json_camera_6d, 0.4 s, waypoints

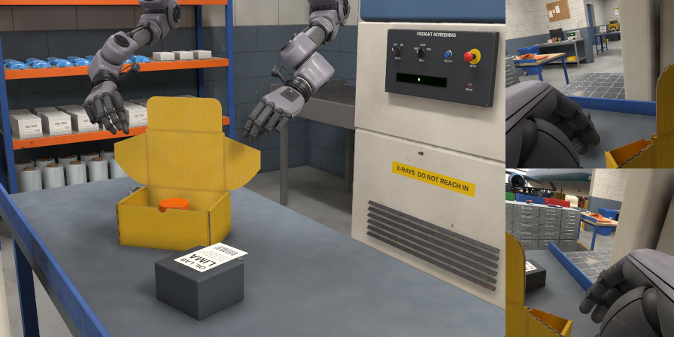R -318 -98 1422, 42 90 -13, -25 -2 -97, 30, tips 15 24 125, 23 69 125, 5 69 125, -11 40 66, -27 38 60. L 1 -76 1336, -54 83 15, 29 2 96, 30, tips 15 -25 124, 22 -69 125, 5 -69 125, -11 -40 66, -27 -38 59. Base. Camera 505, -1 -97 -26
{"right": {"position": [-0.318, -0.098, 1.422], "rotation": [0.871, -0.443, -0.212, -0.248, -0.024, -0.969], "gripper": 0.030, "thumb": [0.015, 0.024, 0.125], "index": [0.023, 0.069, 0.125], "middle": [0.005, 0.069, 0.125], "ring": [-0.011, 0.040, 0.066], "little": [-0.027, 0.038, 0.060]}, "left": {"position": [0.001, -0.076, 1.336], "rotation": [-0.790, -0.560, 0.249, 0.288, 0.019, 0.958], "gripper": 0.030, "thumb": [0.015, -0.025, 0.124], "index": [0.022, -0.069, 0.125], "middle": [0.005, -0.069, 0.125], "ring": [-0.011, -0.040, 0.066], "little": [-0.027, -0.038, 0.059]}, "base": [0.000, 0.000, 0.000]}

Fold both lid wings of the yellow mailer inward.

{"right": {"position": [-0.303, -0.074, 1.424], "rotation": [0.872, -0.444, -0.207, -0.241, -0.021, -0.970], "gripper": 0.019, "thumb": [0.015, 0.030, 0.124], "index": [0.022, 0.065, 0.125], "middle": [0.005, 0.061, 0.125], "ring": [-0.011, 0.040, 0.066], "little": [-0.027, 0.038, 0.059]}, "left": {"position": [-0.013, -0.053, 1.344], "rotation": [-0.789, -0.558, 0.257, 0.297, 0.021, 0.955], "gripper": 0.018, "thumb": [0.015, -0.030, 0.124], "index": [0.022, -0.063, 0.125], "middle": [0.005, -0.061, 0.125], "ring": [-0.011, -0.040, 0.066], "little": [-0.027, -0.038, 0.059]}, "base": [0.000, 0.000, 0.000]}
